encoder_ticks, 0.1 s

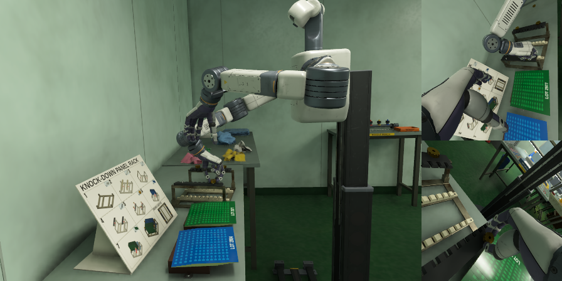R joints 66 -10 -90 41 92 -106 -147, 479 39 956, 0 1 -100, -94 -34 0, 18, tips 14 29 124, 24 63 125, 6 63 126, -10 43 56, -22 42 51. L joints 55 77 -51 116 96 -61 -17, 476 294 1174, 0 0 -100, -64 77 0, 96, tips 15 12 123, 21 -106 124, 4 -106 125, -13 -107 122, -28 -104 102. Torso joints 873. Base. Camera 357 1312 1336, 10 -98 -16, -99 -9 -5
2802,1938,1019,2517,3094,842,379,18,14,29,124,24,63,125,6,63,126,-10,43,56,-22,42,51,2672,2929,1465,3364,3135,1354,1858,96,15,12,123,21,-106,124,4,-106,125,-13,-107,122,-28,-104,102,873,0,0,2048

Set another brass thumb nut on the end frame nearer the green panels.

2802,1938,1019,2515,3093,843,377,4,17,48,118,22,54,122,6,54,122,-10,42,56,-21,41,51,2672,2928,1465,3363,3135,1354,1857,96,15,12,123,21,-106,124,4,-106,125,-13,-107,122,-28,-104,102,873,0,0,2048
